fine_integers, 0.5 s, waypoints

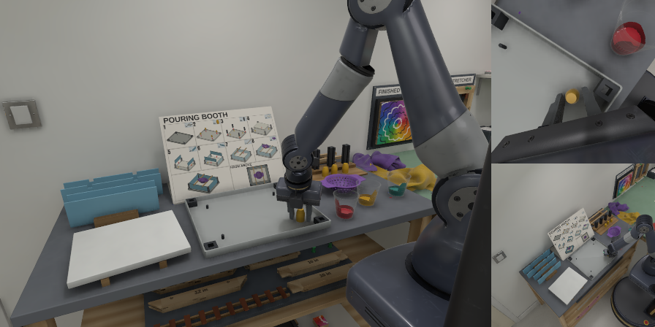R 401 134 21, 27 -22 -94, -65 -76 0, 36. Base. Camera -234 516 443, 89 -31 -34, -35 -94 -4
40119,13393,2144,27951,-10296,5030,3559,0,0,0

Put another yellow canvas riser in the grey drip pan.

41130,11885,5758,28145,-9860,5061,3579,0,2,-2
